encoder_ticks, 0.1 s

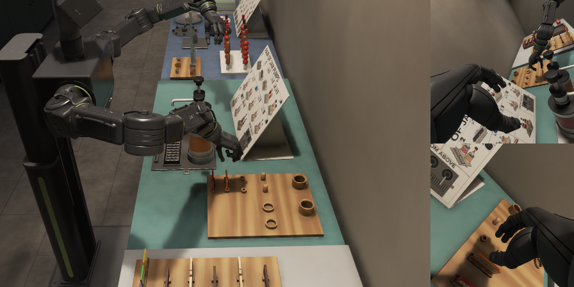R joints 106 41 -120 117 52 -58 86, 522 -123 112, 1 1 -100, 100 9 1, 24, tips 12 21 105, 20 58 105, 5 58 105, -8 34 55, -18 33 50. L joints 84 75 -60 93 133 -75 -34, 477 297 335, 0 -39 -92, -51 79 -34, 54, tips 13 -6 105, 20 -73 105, 6 -73 105, -8 -34 55, -18 -33 50. Torso joints 681. Base. Camera 475 -1217 957, 0 81 -58, 100 -1 -1
3259,2519,685,3380,2638,1385,3030,24,12,21,105,20,58,105,5,58,105,-8,34,55,-18,33,50,3001,2903,1368,3109,3561,1198,1660,54,13,-6,105,20,-73,105,6,-73,105,-8,-34,55,-18,-33,50,681,0,0,2048

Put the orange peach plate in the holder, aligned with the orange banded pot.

3224,2539,655,3383,2572,1382,3090,24,12,21,105,20,58,105,5,58,106,-8,34,55,-18,33,51,3001,2903,1368,3109,3560,1198,1659,54,13,-6,105,20,-73,105,6,-73,105,-8,-34,55,-18,-33,49,681,0,0,2048
